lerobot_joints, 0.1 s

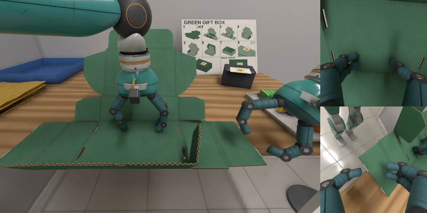R joints 41 60 -38 97 100 -74 -31, 419 -201 24, -10 58 -81, 51 73 46, 47, tips 0 -33 129, 12 32 131, -12 31 130. L joints 78 32 -70 82 75 -85 -24, 488 48 18, 1 -1 -100, -2 100 -1, 72, tips 0 45 144, 12 -45 145, -12 -44 145. Torso joints 480. Base. Head 0 30. Camera 198 0 240, 87 0 -50, 0 -100 0
{"right_j1.pos": 41.3, "right_j2.pos": 60.2, "right_j3.pos": -37.7, "right_j4.pos": 96.9, "right_j5.pos": 99.9, "right_j6.pos": -73.9, "right_j7.pos": -30.7, "right_grip.pos": 37, "right_thumb_x.pos": 0.0, "right_thumb_y.pos": -32.8, "right_thumb_z.pos": 129.4, "right_index_x.pos": 11.5, "right_index_y.pos": 31.7, "right_index_z.pos": 130.7, "right_middle_x.pos": -11.5, "right_middle_y.pos": 31.3, "right_middle_z.pos": 130.4, "left_j1.pos": 77.9, "left_j2.pos": 31.5, "left_j3.pos": -69.8, "left_j4.pos": 81.7, "left_j5.pos": 74.9, "left_j6.pos": -85.0, "left_j7.pos": -24.1, "left_grip.pos": 57, "left_thumb_x.pos": 0.0, "left_thumb_y.pos": 44.8, "left_thumb_z.pos": 144.1, "left_index_x.pos": 11.5, "left_index_y.pos": -44.7, "left_index_z.pos": 145.1, "left_middle_x.pos": -11.5, "left_middle_y.pos": -43.6, "left_middle_z.pos": 145.2, "t1.pos": 480.3, "forward.pos": 0.0, "left.pos": 0.0, "turn_left.pos": 0.0, "pan.pos": -0.1, "tilt.pos": 30.1}

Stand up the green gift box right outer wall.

{"right_j1.pos": 38.2, "right_j2.pos": 61.9, "right_j3.pos": -38.0, "right_j4.pos": 103.8, "right_j5.pos": 93.3, "right_j6.pos": -70.6, "right_j7.pos": -42.6, "right_grip.pos": 37, "right_thumb_x.pos": 0.0, "right_thumb_y.pos": -32.7, "right_thumb_z.pos": 129.4, "right_index_x.pos": 11.5, "right_index_y.pos": 31.9, "right_index_z.pos": 130.5, "right_middle_x.pos": -11.5, "right_middle_y.pos": 31.4, "right_middle_z.pos": 130.3, "left_j1.pos": 77.5, "left_j2.pos": 31.1, "left_j3.pos": -70.4, "left_j4.pos": 81.4, "left_j5.pos": 74.3, "left_j6.pos": -84.6, "left_j7.pos": -24.1, "left_grip.pos": 54, "left_thumb_x.pos": 0.0, "left_thumb_y.pos": 40.8, "left_thumb_z.pos": 144.1, "left_index_x.pos": 11.5, "left_index_y.pos": -46.7, "left_index_z.pos": 146.1, "left_middle_x.pos": -11.5, "left_middle_y.pos": -41.3, "left_middle_z.pos": 145.2, "t1.pos": 479.5, "forward.pos": 0.0, "left.pos": 0.1, "turn_left.pos": 0.0, "pan.pos": 0.0, "tilt.pos": 30.0}
